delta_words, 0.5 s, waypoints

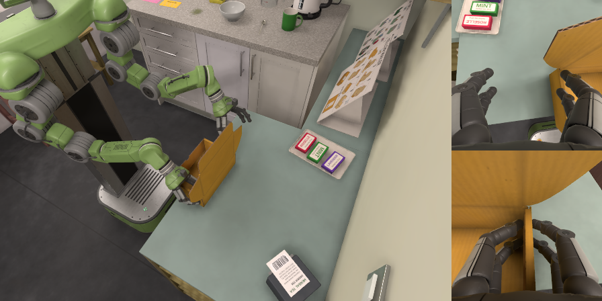R -144 940 461, 62 65 -45, -53 -8 -84, 9, tips 19 -12 147, 18 13 147, -18 11 147, -18 -14 146. L 15 855 732, 48 80 -36, -61 0 -80, 111, tips 18 64 146, 18 -64 147, -18 -63 147, -18 64 147. Base. Camera 976, -3 81 59, 100 4 0

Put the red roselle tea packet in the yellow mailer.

R right 17 near 1 ccw 1 close 9t500535476i500451462m500455463r500548465 L right 92 down 23 away 81 tipaway 1 cw 2 tipleft 2t500500501i500500501m500500500r500500500 B500500500
